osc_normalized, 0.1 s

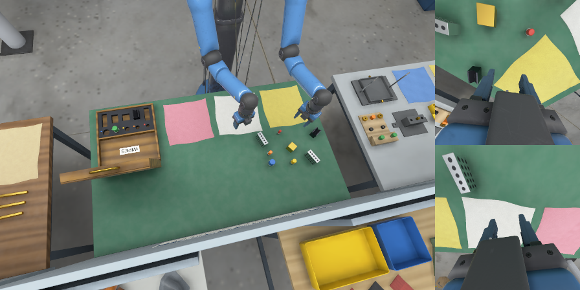R 520 -57 117, 0 0 -100, 30 -96 0, 49. L 550 272 115, -1 0 -100, -85 -53 1, 56. Base. Camera 971 -343 1166, -32 13 -94, 19 98 7

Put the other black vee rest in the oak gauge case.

[0.000, 0.000, 0.000, 0.000, 0.000, 0.000, -0.04, 0.000, 0.000, 0.000, 0.000, 0.000, 0.000, -0.19, 0.017, 0.115, -0.001]
